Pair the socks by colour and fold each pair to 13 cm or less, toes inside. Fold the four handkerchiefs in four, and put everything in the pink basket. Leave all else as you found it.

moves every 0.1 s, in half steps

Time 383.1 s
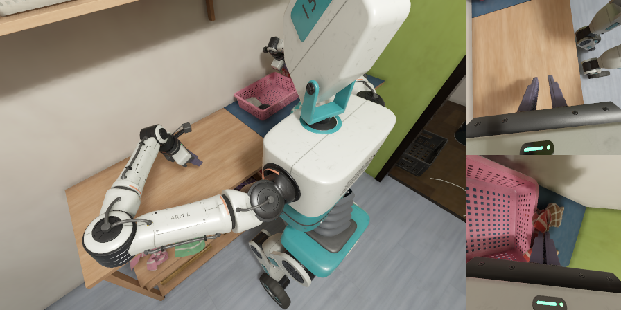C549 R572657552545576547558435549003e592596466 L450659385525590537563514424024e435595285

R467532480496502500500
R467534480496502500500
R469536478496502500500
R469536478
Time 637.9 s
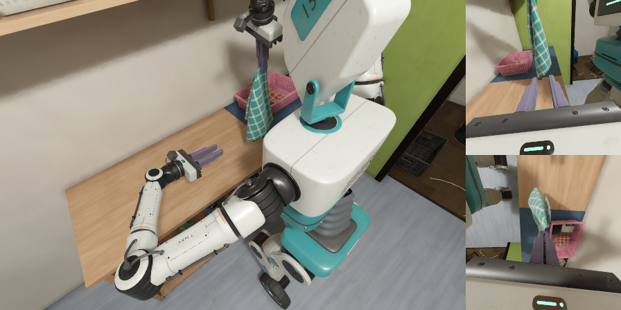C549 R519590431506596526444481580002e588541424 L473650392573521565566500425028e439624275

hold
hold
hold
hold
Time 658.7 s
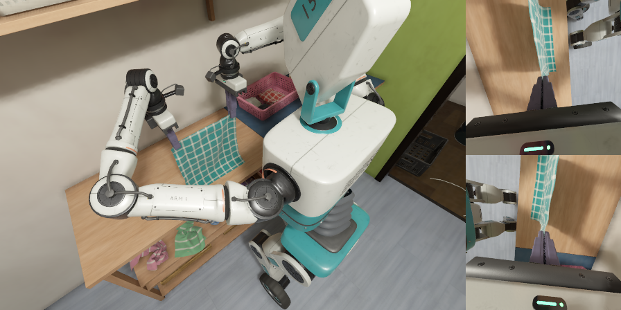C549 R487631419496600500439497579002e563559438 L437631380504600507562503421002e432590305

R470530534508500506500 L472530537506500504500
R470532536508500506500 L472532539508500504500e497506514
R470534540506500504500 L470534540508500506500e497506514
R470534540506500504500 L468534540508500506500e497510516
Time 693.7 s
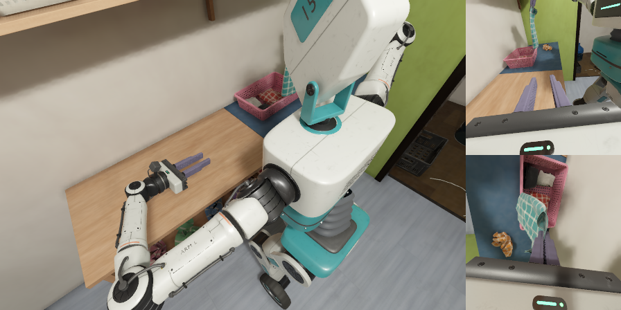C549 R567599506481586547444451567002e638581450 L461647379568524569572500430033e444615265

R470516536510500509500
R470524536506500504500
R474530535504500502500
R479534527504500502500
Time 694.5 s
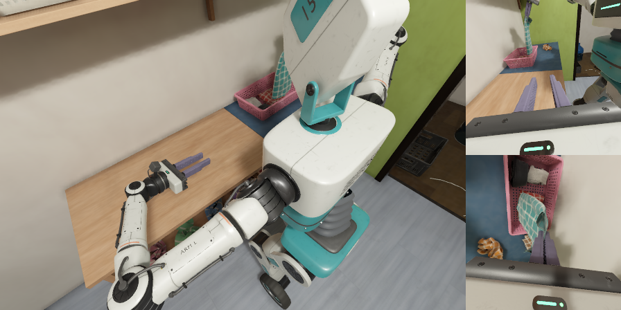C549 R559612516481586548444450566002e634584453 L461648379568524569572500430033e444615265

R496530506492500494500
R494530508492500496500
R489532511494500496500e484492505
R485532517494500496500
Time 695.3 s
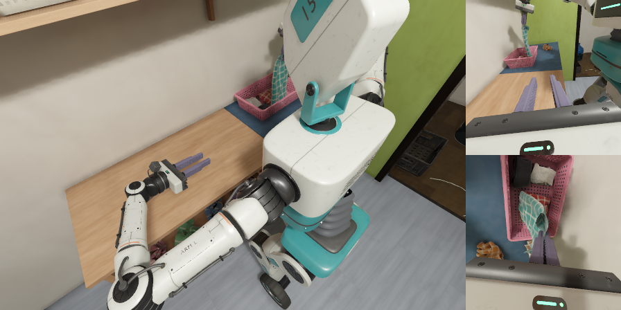C549 R553626525488591539441461571002e623582457 L461647379568524569572500430033e444615265

R474536529
R474538531
R474540535
R470542534500498500500
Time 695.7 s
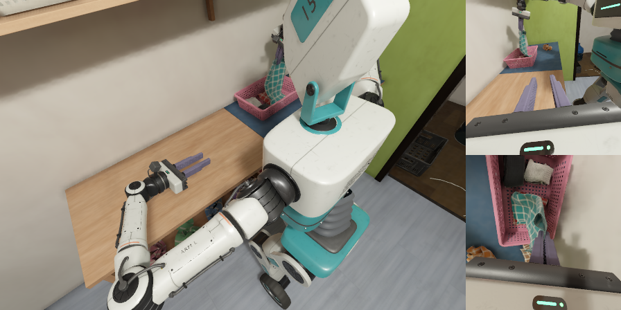C549 R547635532488592538441463571002e615583461 L461647379568524569572500430033e444615265

R470542534
R472540535
R474540531502500502500
R476540529504500502500
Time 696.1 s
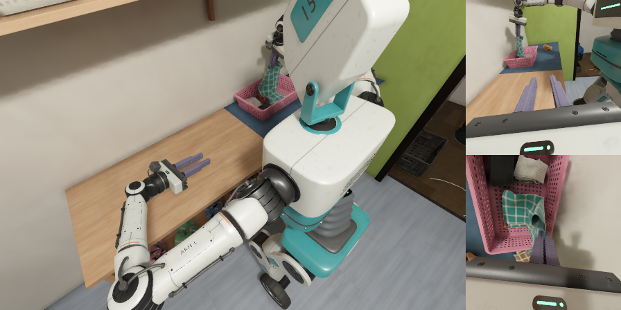C549 R541644539488591538440462571002e606586463 L461648379568524569572500430033e444615265

R476538529504500502500
R477538527504500502500
R479538525504500502500
R479538525504500502500
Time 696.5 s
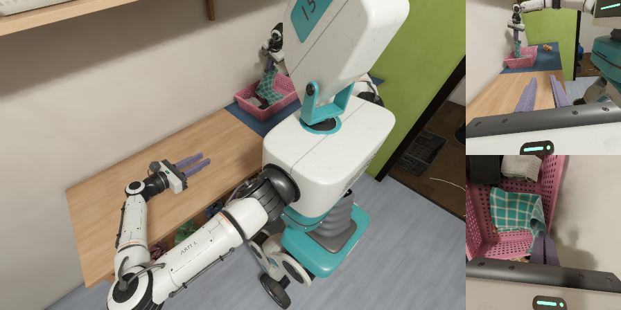C549 R536652545487590541441460570002e600591465 L461648379568524569572500430033e444615265

R481536525
R481534521502500502500
R489520513
R498506504502500502500
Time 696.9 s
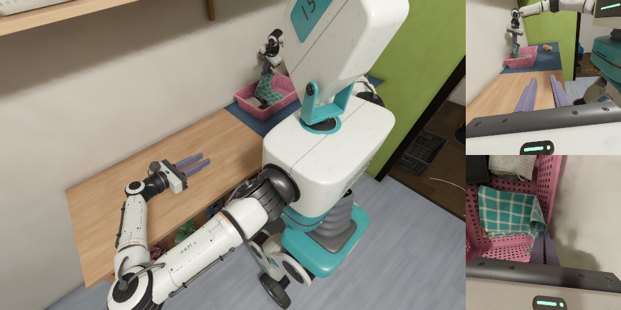C549 R533658549485590542442458570002e594595466 L461648379568524569572500430033e444615265

hold
hold
hold
hold
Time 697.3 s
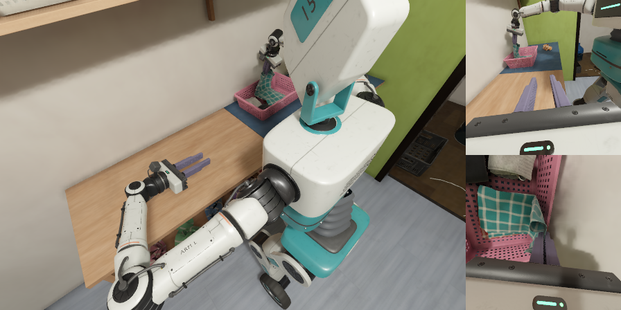C549 R533658548485589542442458569002e595595466 L461648379568524569572500430033e444615265

hold
hold
hold
hold
R507504488e516490497
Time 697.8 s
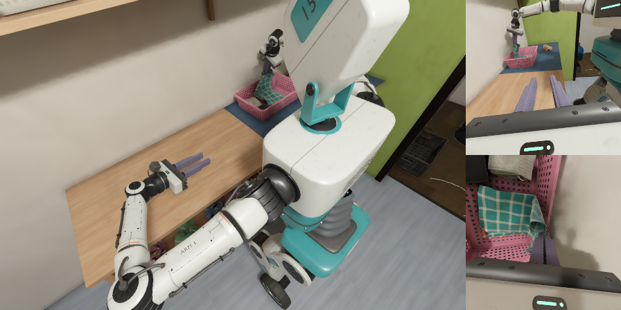C549 R533658548485589542442458569002e595595466 L461648379568524569572500430033e444615265

R515508479500502502500
R517510475
R517514475502502502500
R517516475502502502500
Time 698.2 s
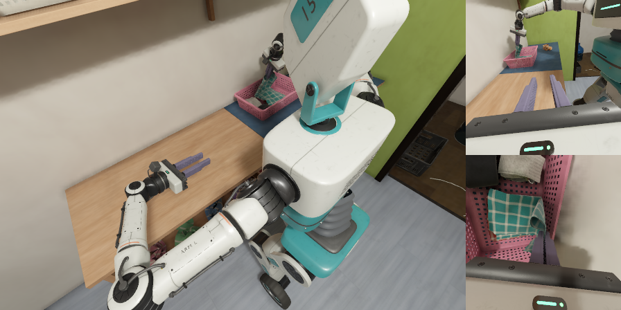C549 R537661543484589544444456570002e603593466 L461648379568524569572500430033e444615265

R515518475
R515520477500500504500
R515524479
R517524479500500504500
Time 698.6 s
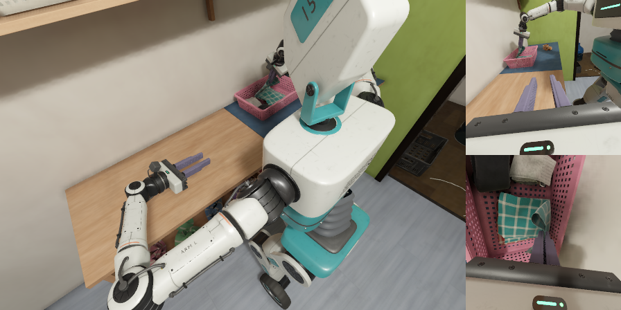C549 R540666538482588544445454570002e611594465 L461647379568524569572500430033e444615265

R515524479500500504500e536520496
R515522481502500504500
R515522481502500504500
R513520481502500504500
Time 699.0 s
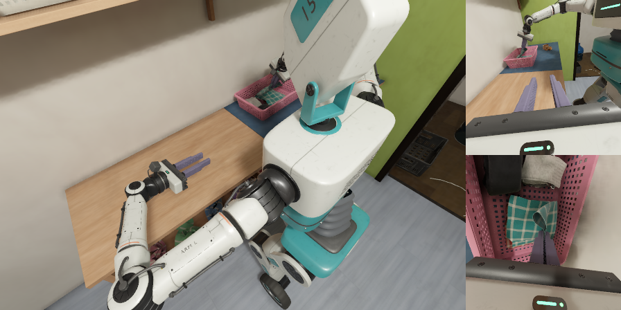C549 R543670533479587545446451569002e619597464 L461647379568524569572500430033e444615265

R511522483502500504500
R513522483502500502500
R513522483504498504500
R511520485
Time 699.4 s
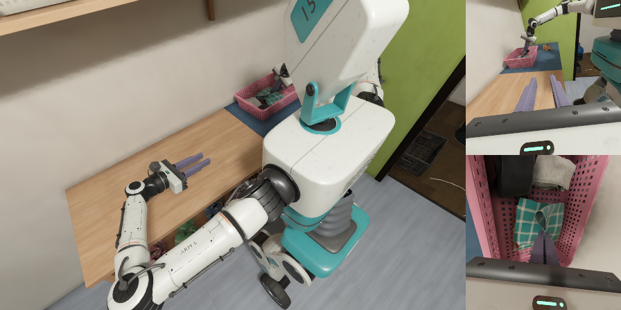C549 R546675529477585547447448568002e625600462 L461648379568524569572500430033e444615265

R511520487502500504500
R507518486502500504500
R507516488502498504500
R504508494
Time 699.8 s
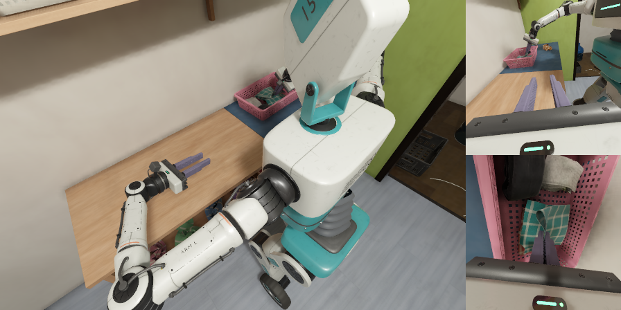C549 R548679527474584548448446567002e629602461 L461648379568524569572500430033e444615265

R502504498
hold
hold
R502502496
R504506492502500500500
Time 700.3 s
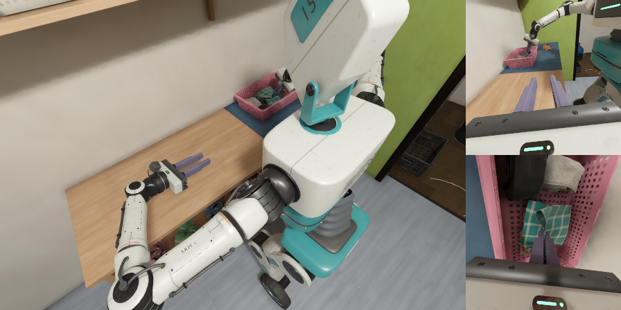C549 R548679526474584548448446566002e630603460 L461648379568524569572500430033e444615265

R504506492
R504504494500500500510
R502502496500500500506
R500500500500500500510
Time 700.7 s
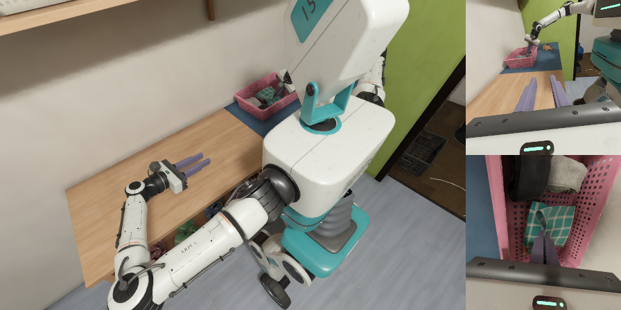C549 R549680525474583548448445566002e631603460 L461648379568524569572500430033e444615265

R500500500
R500500500500500500506
hold
hold
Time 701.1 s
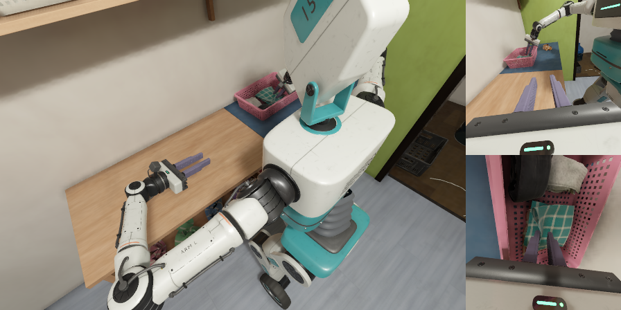C549 R549680525474583548448446566018e631603460 L461647379568524569572500430033e444615265

R502496498
R502492496
R504484492
R507480488
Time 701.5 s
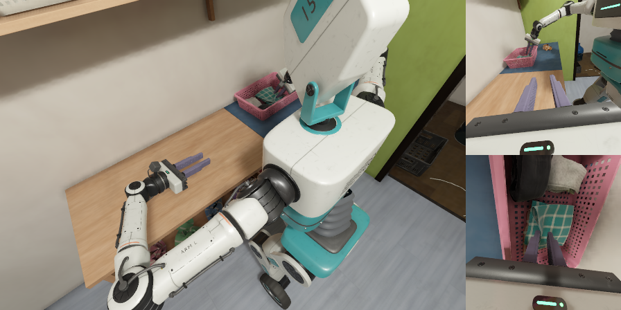C549 R549679524474584548448446566018e632603459 L461648379568524569572500430033e444615265

R507476486
R507474486
R507472486
R507470486
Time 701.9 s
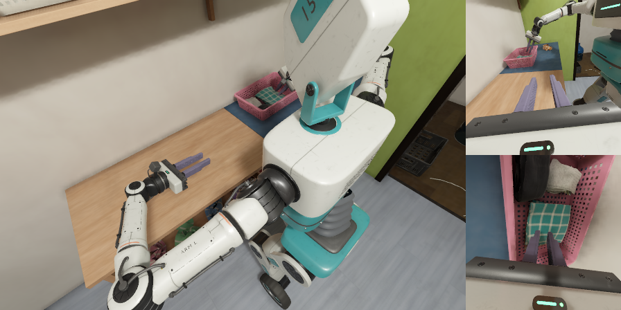C549 R551673521474583549448445566018e636603457 L461648379568524569572500430033e444615265

R507470484
R509466484498500500504
R515466487494500496500
R519466487492500492506
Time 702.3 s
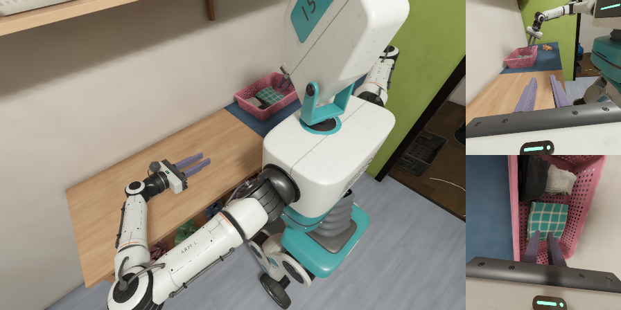C549 R553665518475585547448447567018e639603455 L461647379568524569572500430033e444615265

R527466491490502491500
R534464494490502491508
R542464494491502489500
R542468496491500489500
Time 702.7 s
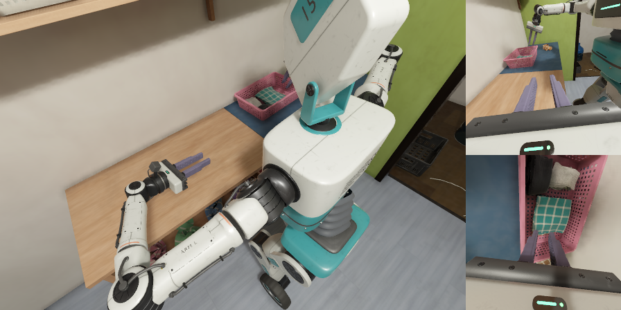C549 R560657516481589541445456571026e640602454 L461647379568524569572500430033e444615265

R526480499494500494500
hold
hold
hold
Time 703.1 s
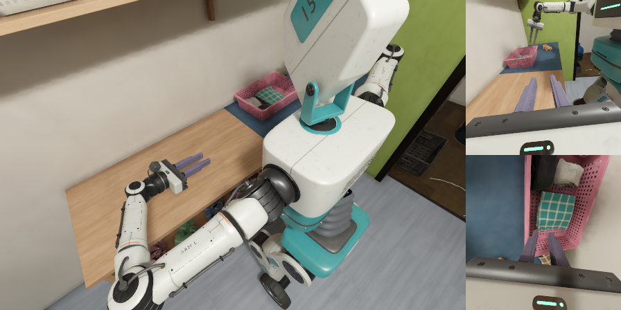C549 R564655516484591539444459572026e641601454 L461648379568524569572500430033e444615265

R536500498494510502500
R572500498488522503500
R586500499486526503500
R582500498486526503503
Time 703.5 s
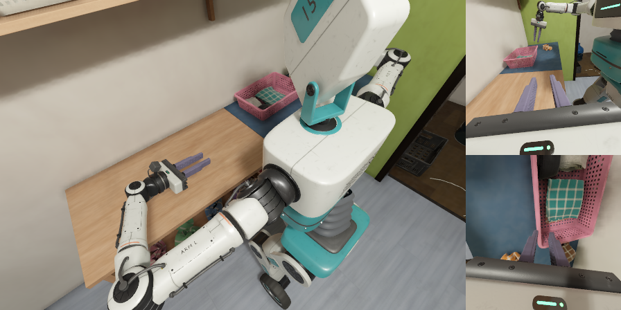C549 R579655515487593533457465583026e646605450 L461647379568524569572500430033e444615265

R578500500486524503500
R578500502486524503500
R576500502486526501500
R572502504486526501500
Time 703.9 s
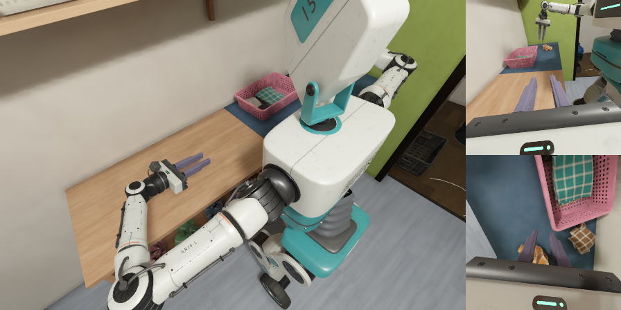C549 R595655515490596525475473593029e651609446 L461647379568524569572500430033e444615265

R568502506490526501500
R566506506492524500500
R564508507492524498500
R562512507492526498500
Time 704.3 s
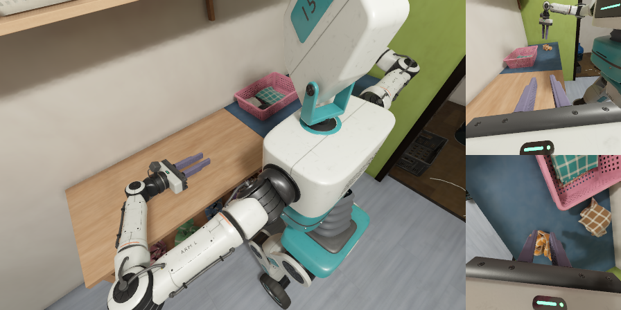C549 R610656517494598520493480598029e654611444 L461647379568524569572500430033e444615265

R562518507494526498500
R562522507494526498500
R560524509492526498500
R555526511492524498500
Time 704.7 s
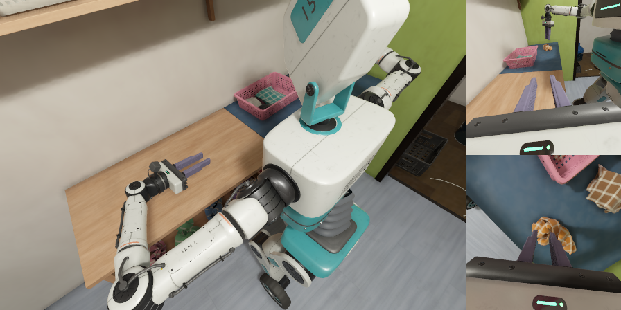C549 R623661519498599515512486598029e655612442 L461647379568524569572500430033e444615265

R553530511494524498500
R551532511494526498500
R551532511494526498500
R545532512494522498500
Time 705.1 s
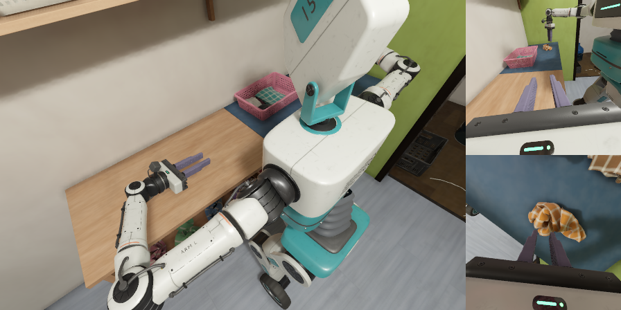C549 R635668521502600510531490595029e654612443 L461648379568524569572500430033e444615265

R526520507496514500500
R508506502
hold
hold
R512524505498500500500
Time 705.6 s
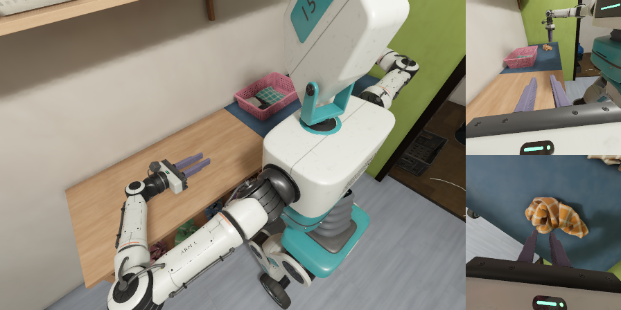C549 R637670522502600508534492594029e653612444 L461648379568524569572500430033e444615265

R524550507496500502500
R522556507496500502500
R516548505498500502500
R508540502498500502500
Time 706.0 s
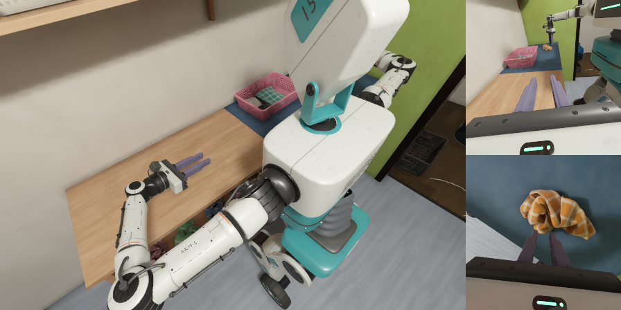C549 R641681523501600505535495594029e652611445 L461648379568524569572500430033e444615265

R502534500
R500528500
R500526500
R500522500
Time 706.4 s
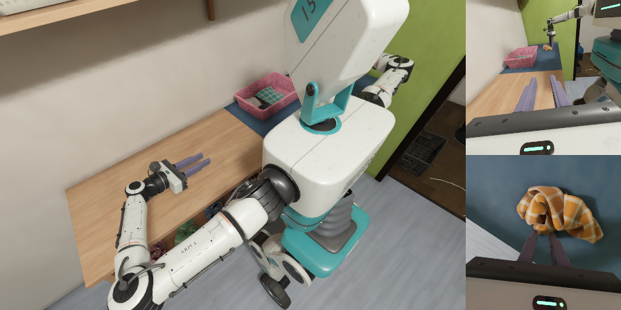C549 R641687523501600505535495594029e651611446 L461647379568524569572500430033e444615265

R500516500
R500512500
R500510500
R500506500
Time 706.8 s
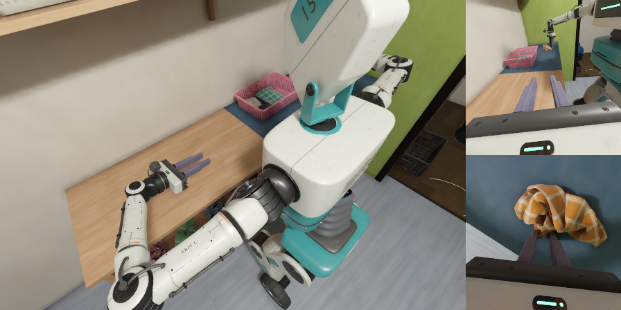C549 R641691523501600505535495594029e651611446 L461648379568524569572500430033e444615265

hold
R500502500
hold
R500502500500500500496
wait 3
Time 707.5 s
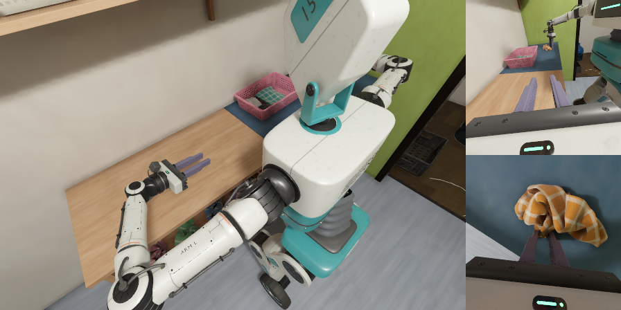C549 R641691523500600505535496594025e651611446 L461648379568524569572500430033e444615265

R500502500500500500495
hold
R500502502502500500495
hold
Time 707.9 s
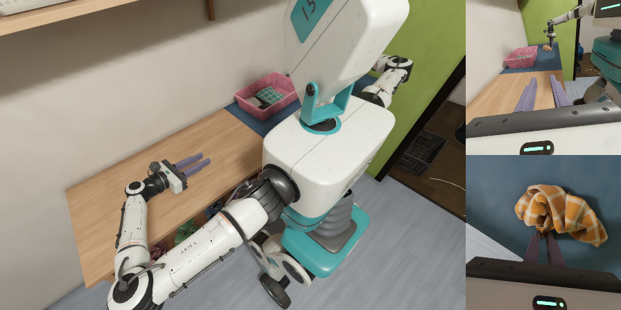C549 R641691523500600505535495594016e651612446 L461648379568524569572500430033e444615265

hold
hold
R500502500500500500496
hold
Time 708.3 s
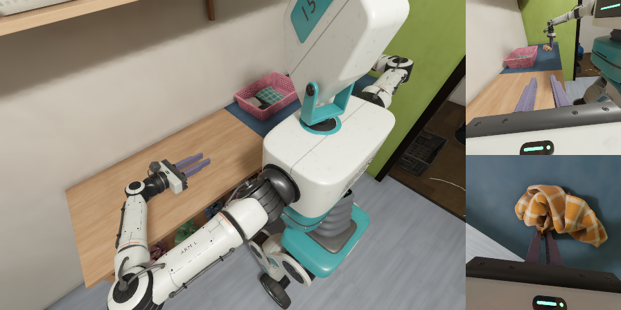C549 R641691523500600505535495594012e651612446 L461648379568524569572500430033e444615265

hold
hold
R502502502500500500494
R502502502500500500494
R500502500
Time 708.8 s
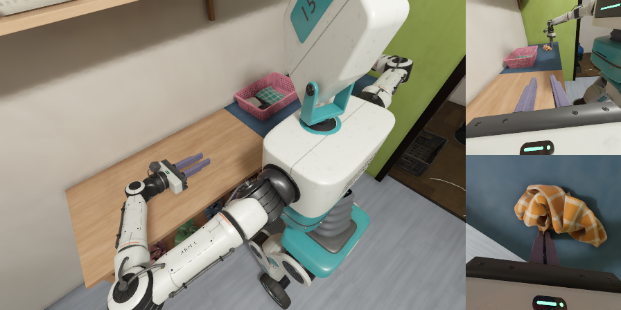C549 R641691523500600505534495594003e651612446 L461648379568524569572500430033e444615265

R500502500500500498495
hold
R500502498500500500500
hold
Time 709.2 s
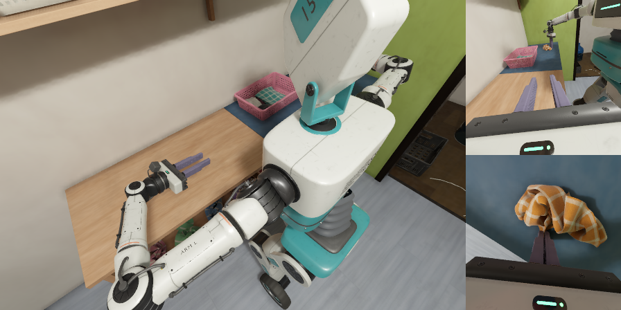C549 R641691523501600505534495594002e651612446 L461648379568524569572500430033e444615265

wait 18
Re498502502
hold
Re500500500
Re500500500
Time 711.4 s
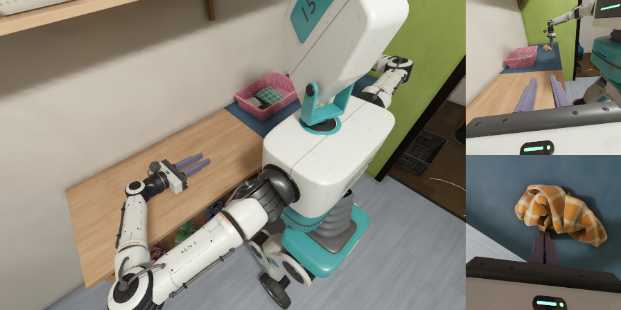C549 R641691523501600505534495594002e651612446 L461647379568524569572500430033e444616265

Re500500500
Re498500502
Re498500502
Re500500502
Re500500500
Re500500500
R500502500e500500500
Re498500502
R500494500e500500500
R500484500e502500498
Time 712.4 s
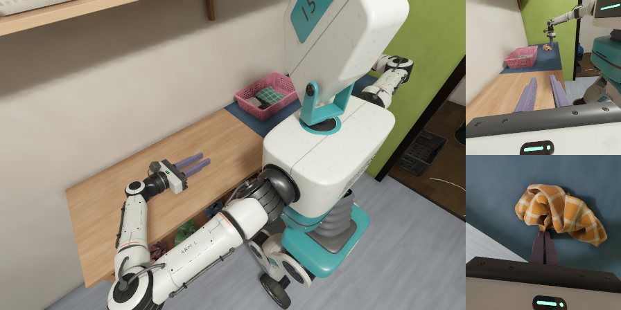C549 R641690523501600505534495594002e651612446 L461648379568524569572500430033e444615265

R498472500e502498498
R496464500e502498498
R498458500e502498498
R496454500e500496500
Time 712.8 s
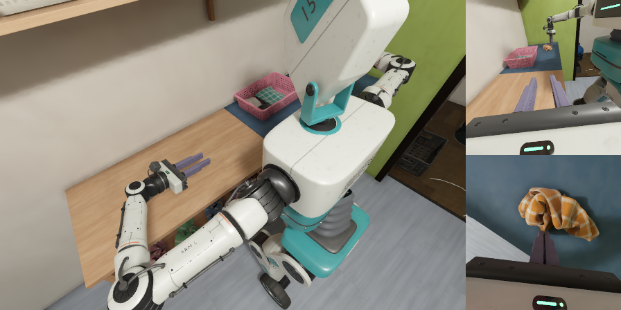C549 R641683523501600505535495594002e652611445 L461648379568524569572500430033e444615265

R492446500e502496498
R490438497504502498500e504498496
R486426495506502498500e506496494
R482416493504502498500e500494498
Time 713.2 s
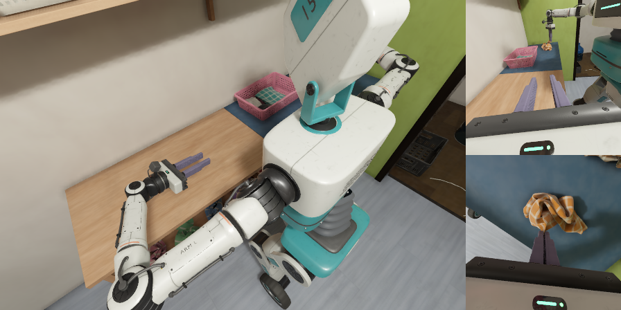C549 R638666522501600508535492593002e653611444 L461647379568524569572500430033e444615265

R478410493504502498500e496492506
R472406490504502498500e494490508
R473408487504502498500
R473414485504502498500
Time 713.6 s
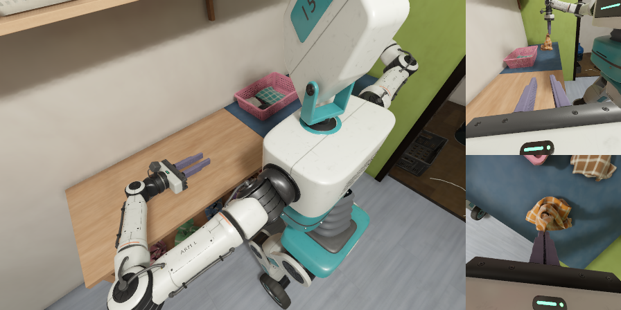C549 R633646520503599512537488592002e652609445 L461648379568524569572500430033e444615265

R471420482504506500500
R469424478502510504500
R465426472502512506500
R460426470502514506500
